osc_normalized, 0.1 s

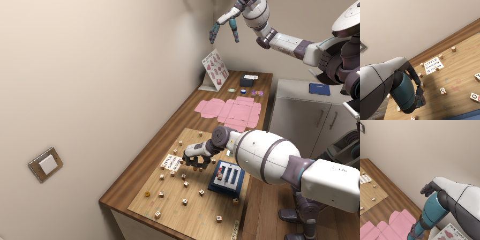R 620 -311 1376, 0 0 -100, 100 0 0, 119, tips 21 -14 152, 30 130 154, 6 130 155. L 738 298 958, 8 0 -100, -99 13 -8, 3, tips 24 -40 134, 27 -73 136, 9 -55 78. Base. Camera 642 915 1644, 19 -81 -56, -98 -18 -8

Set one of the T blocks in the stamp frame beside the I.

[0.000, 0.000, 0.000, 0.000, 0.000, 0.000, -1.00, 0.000, 0.000, 0.000, 0.000, 0.000, 0.000, 0.000, 0.000, 0.000, -0.168, -0.033, -0.006, -0.003, -0.013, -0.016, 1.00, 0.000, 0.000, 0.000, 0.000, 0.000, 0.000, 0.000, 0.000, 0.000, 0.000, 0.000, 0.000]
